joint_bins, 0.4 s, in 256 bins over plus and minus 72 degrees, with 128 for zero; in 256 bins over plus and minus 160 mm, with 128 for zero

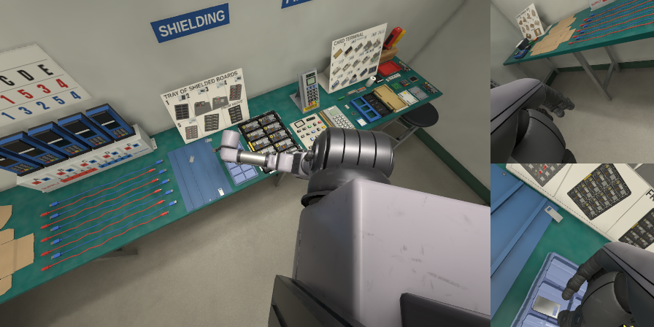R joints -8 23 90 2 -74 63, 360 -467 49, -17 20 -96, 48 -84 -26, 4, tips 15 33 124, 22 60 126, 5 43 74, -11 40 66, -27 38 60. L joints -43 43 134 9 -52 37, 299 360 194, 0 0 -100, -100 0 0, 96, tips 15 12 123, 26 -105 124, 5 -106 125, -16 -106 122, -40 -102 103. Torso joints 614. Base. Head -76 66. Camera 174 -58 900, 10 -40 -91, -97 -24 0

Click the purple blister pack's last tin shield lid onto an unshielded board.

124 124 130 118 133 131 25 128 124 128 128 132 128 128 128 128 128 128 128 128 128 128 128 128 128 128 128 128 255 128 128 128 128 128 128 128 128 128 128 128 128 128 128 128 128 128 128 128 128 128
